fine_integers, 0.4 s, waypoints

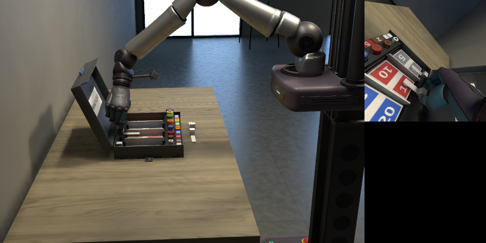R 664 36 61, 16 1 -99, 2 100 1, 5, tips 16 33 124, 16 60 125, 7 45 63, -10 43 56, -22 42 51. Base. Camera 529 1523 671, -4 -93 -37, -100 5 -1
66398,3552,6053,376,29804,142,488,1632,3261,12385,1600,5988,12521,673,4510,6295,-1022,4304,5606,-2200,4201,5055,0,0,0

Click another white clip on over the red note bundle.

66254,3622,5472,90,29273,470,0,1831,4927,11801,1856,4387,11936,670,4523,6306,-1035,4329,5602,-2161,4203,5043,14,4,2
